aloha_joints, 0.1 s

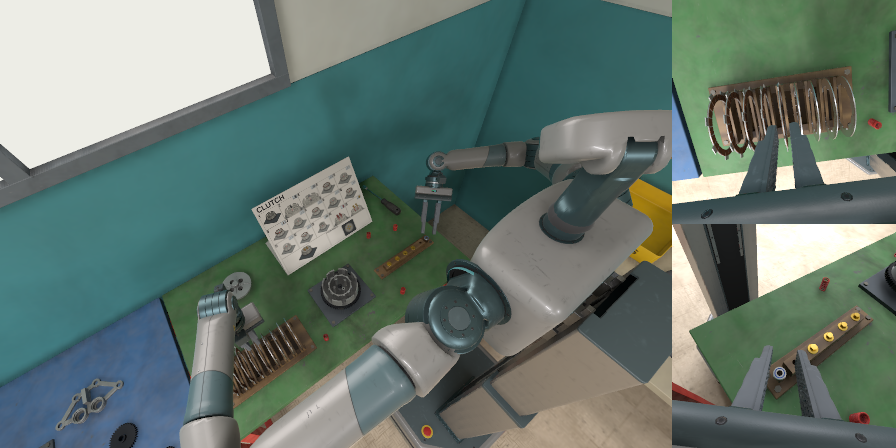R joints 48 48 -70 105 106 -80 92, 404 -155 81, -50 51 -70, 71 71 1, 30. L joints 111 95 -123 116 -97 80 22, 392 574 171, 1 0 -100, -1 -100 0, 16. Torso joints 817. Base. Camera -1 473 1065, 53 -30 -80, -57 -82 -8
[1.946, 1.654, -2.152, 2.022, -1.694, 1.391, 0.378, 0.12, 0.832, 0.835, -1.219, 1.829, 1.846, -1.395, 1.602, 0.24, 0.817, 0.000, 0.000, 0.000]

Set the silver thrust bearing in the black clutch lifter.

[1.946, 1.654, -2.152, 2.022, -1.694, 1.391, 0.378, 0.12, 0.833, 0.836, -1.220, 1.824, 1.847, -1.398, 1.604, 0.24, 0.817, 0.000, 0.000, 0.000]
